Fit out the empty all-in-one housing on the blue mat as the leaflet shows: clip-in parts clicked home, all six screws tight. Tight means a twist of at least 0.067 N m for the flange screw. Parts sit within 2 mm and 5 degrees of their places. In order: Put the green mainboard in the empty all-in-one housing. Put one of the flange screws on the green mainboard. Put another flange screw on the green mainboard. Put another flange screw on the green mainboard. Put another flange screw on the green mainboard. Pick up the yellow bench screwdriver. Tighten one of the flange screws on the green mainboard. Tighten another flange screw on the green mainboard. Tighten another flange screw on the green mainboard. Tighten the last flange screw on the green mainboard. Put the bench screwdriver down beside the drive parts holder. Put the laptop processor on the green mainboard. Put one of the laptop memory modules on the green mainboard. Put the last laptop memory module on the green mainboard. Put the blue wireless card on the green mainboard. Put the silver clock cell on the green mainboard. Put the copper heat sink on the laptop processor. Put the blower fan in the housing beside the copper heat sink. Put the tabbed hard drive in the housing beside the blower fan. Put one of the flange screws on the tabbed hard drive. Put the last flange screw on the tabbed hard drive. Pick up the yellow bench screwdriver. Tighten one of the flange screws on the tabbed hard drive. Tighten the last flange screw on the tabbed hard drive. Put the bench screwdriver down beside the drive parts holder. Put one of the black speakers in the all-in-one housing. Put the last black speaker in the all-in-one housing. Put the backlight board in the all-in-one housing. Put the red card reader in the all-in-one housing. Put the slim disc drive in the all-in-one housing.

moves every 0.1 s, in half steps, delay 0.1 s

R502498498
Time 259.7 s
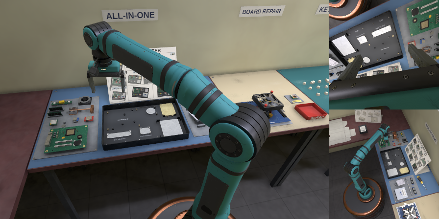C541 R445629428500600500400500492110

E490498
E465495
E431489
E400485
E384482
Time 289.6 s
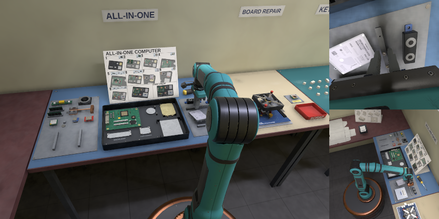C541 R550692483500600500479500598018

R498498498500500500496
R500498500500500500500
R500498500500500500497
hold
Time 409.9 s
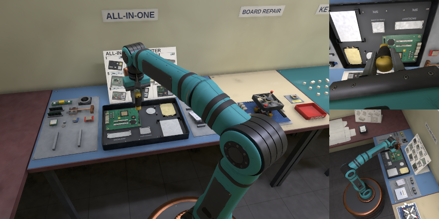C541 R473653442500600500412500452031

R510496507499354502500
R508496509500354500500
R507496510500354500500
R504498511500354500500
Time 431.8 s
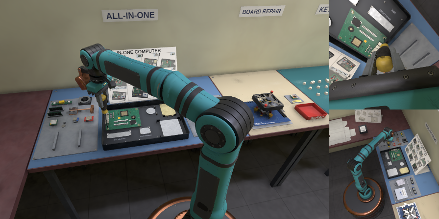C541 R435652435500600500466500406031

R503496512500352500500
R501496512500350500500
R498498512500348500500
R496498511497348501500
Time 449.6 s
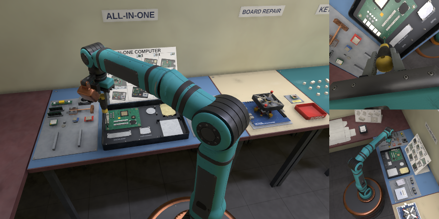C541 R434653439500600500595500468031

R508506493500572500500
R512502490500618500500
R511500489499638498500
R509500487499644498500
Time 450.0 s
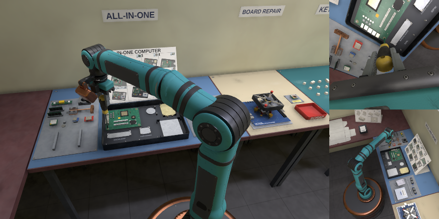C541 R435654438500600500579500438031

R506500486499646499500
R506500485500648500500
R503500484500648500500
R501500484500648500500
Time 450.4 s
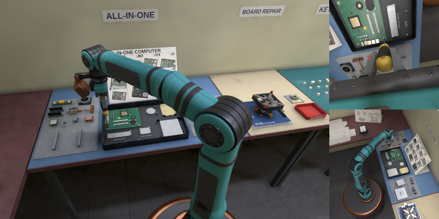C541 R435654436500600500512500401031

R496500486500648500500
R495500487500648500500
R493500488500648500500
R492500491500646500500
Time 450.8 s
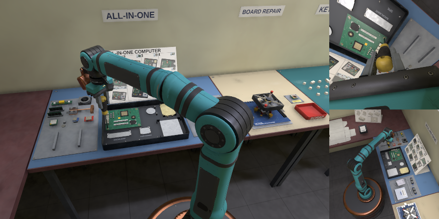C541 R435654434500600500437500422031

R490500493500646500500
R489500495500646500500
R488500497500648500500
R490500500500652500500
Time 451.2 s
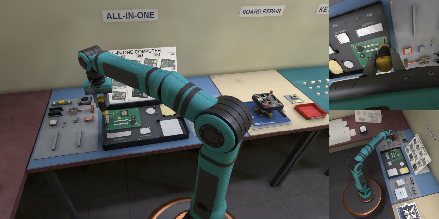C541 R433654434500600500400500490031

R490500504500654500500
R491500506500654500500
R492500508500654500500
R495500511500654500500
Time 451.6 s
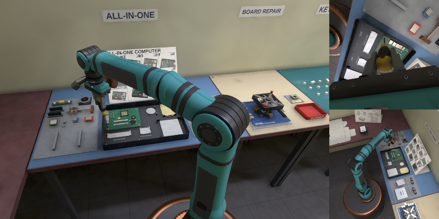C541 R431654435500600500425500567031

R498500511500654500500
R500500512500654500500
R503498511501644498500
R503490506500600498500
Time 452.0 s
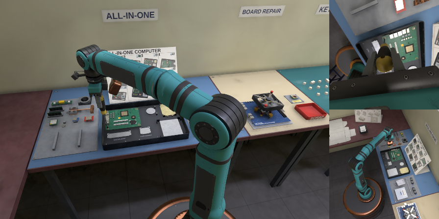C541 R430654437500600500499500600031

R502484502500542500500
R503484495500466500500
R501488489500408500500
R501494487500372500500
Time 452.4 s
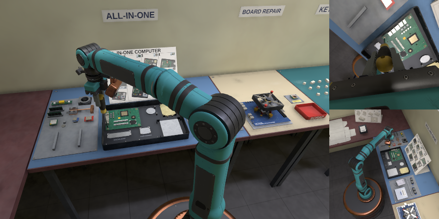C541 R430653437500600500518500598031

R503496486500356500500
R505496484500352502500
R508496486499350502500
R511496488499348502500
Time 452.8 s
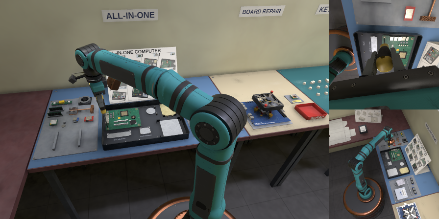C541 R431653435500600500445500583031

R513498490502348501500
R514498492501348502500
R515498495501348502500
R515496496500350500500
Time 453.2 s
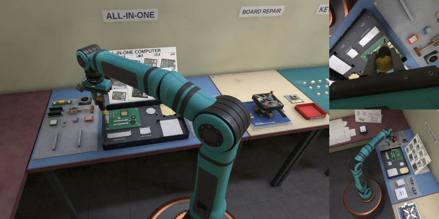C541 R432653434500600500401500516031

R516496499500352500500
R514496502500354500500
R513496505500354500500
R512496507499354502500
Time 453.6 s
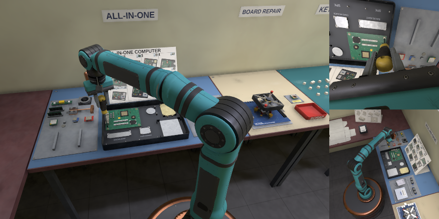C541 R434653434500600500420500440031

R510496510499354501500
R510496510498354501500
R505496511500352500500
R503498512500350500500
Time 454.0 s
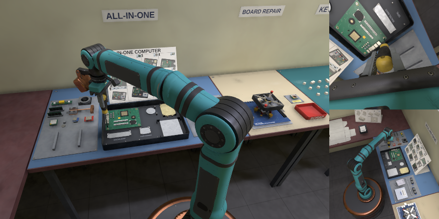C541 R435653436500600500487500401031

R500498512500350500500
R498498512500348500500
R494496509500348500500
R493496507500350500500
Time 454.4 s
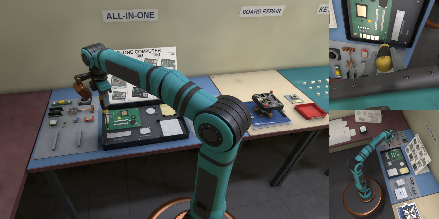C541 R435653438500600500564500423031

R493496504500382500500
R497498502500426500500
hold
hold
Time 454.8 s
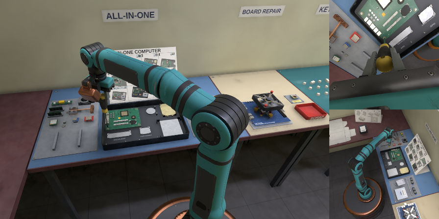C541 R434653439500600500596500473031

R502496499500496500500
hold
hold
R501506498
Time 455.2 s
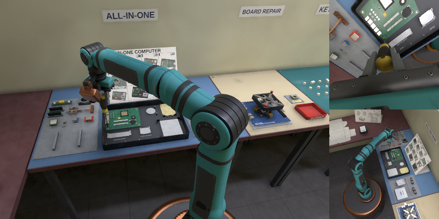C541 R434653439500600500597500476031

R503512497500506500500
R505512495500546500500
R509506494500590500500
R512502490500626500500
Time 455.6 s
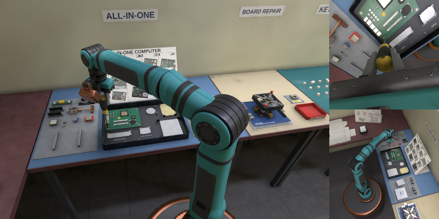C541 R434654439500600500594500465031

R510502489500640500500
R510502486500646500500
R507502484500646500500
R505502484500646500500
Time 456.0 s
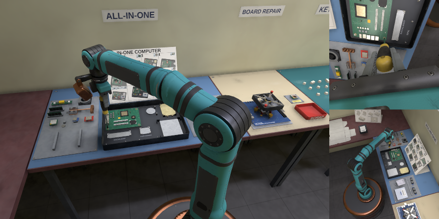C541 R435654437500600500546500411031

R501502486500646500500
R499502486500648500500
R496502486500648500500
R495502487500648500500
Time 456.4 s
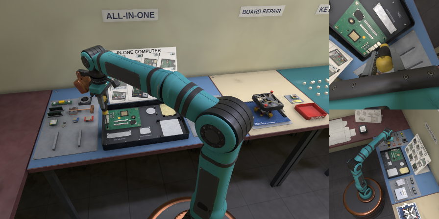C541 R435654435500600500469500405031

R492502488500648500500
R491502491500648500500
R490502493500646500500
R489502495500646500500
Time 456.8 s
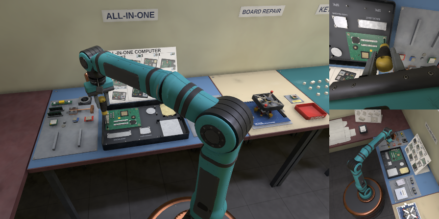C541 R434654434500600500410500456031

R488502498500648500500
R489502502500652500500
R490502504500654500500
R491502506500654500500
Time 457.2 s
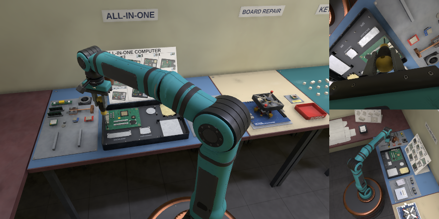C541 R432654434500600500406500534031

R493502508500654500500
R496502511500654500500
R498502512500654500500
R502502513500654500500
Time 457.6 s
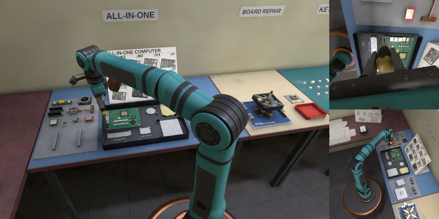C541 R430654436500600500462500593031

R503498511500636500500
R504490506
R502484500500526500500
R500484494500454500500
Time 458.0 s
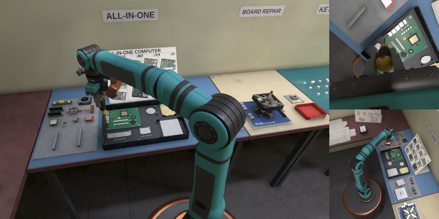C541 R430654437500600500527500596031

R501488487500400500500
R501494485500368500500
R503496486500356500500
R506496485500352500500
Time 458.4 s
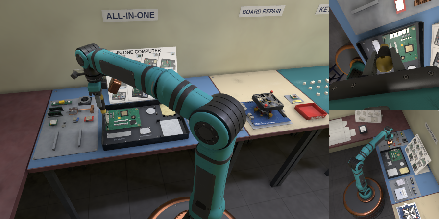C541 R430653436500600500478500597031

R509498486502350501500
R511498488502348501500
R514498491500348503500
R515496494498348501500
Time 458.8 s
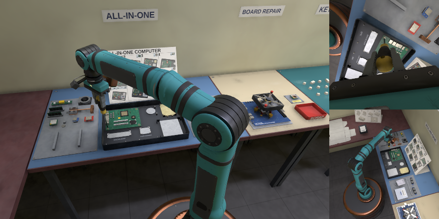C541 R431653434500600500414500550031

R515496495500348500500
R516496497500350500500
R516496500500352500500
R514496503500354502500
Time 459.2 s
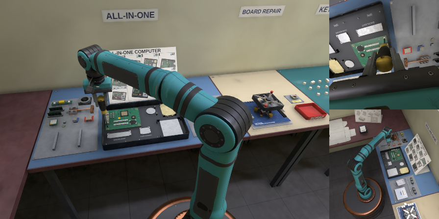C541 R433653434500600500404500471031

R513496505499354502500
R512496508499354502500
R510498510500354500500
R507498510500354500500
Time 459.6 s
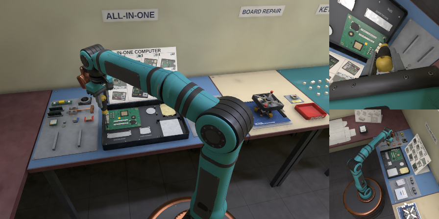C541 R435653435500600500454500411031

R504498511500354500500
R502496512500352500500
R500496512500350500500
R497496512500348500500
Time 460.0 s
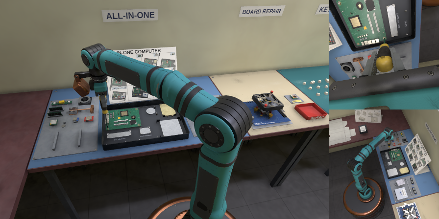C541 R435653437500600500531500405031

R494496508500348500500
R493498507499352502500
R496504504500388500500
R498512501500438500500
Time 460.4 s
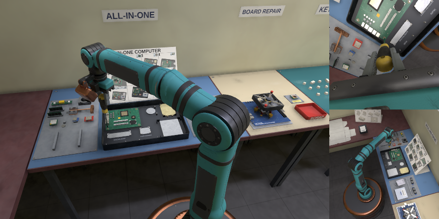C541 R434653438500600500591500458031

R503512497500514500500
R508506493500578500500
R510502491500620500500
R510502489499638498500
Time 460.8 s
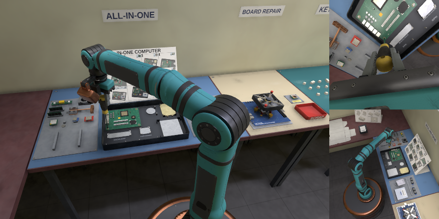C541 R434654438500600500588500452031

R508502487499646498500
R506502486500648500500
R506502485500648500500
R502502484500648500500
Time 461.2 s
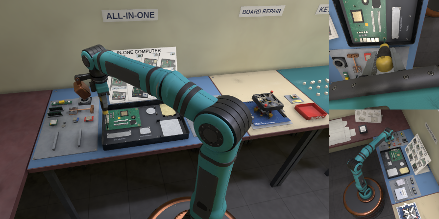C541 R435654437500600500529500404031

R499502484500648500500
R498502486500648500500
R495502487500648500500
R494502490500648500500
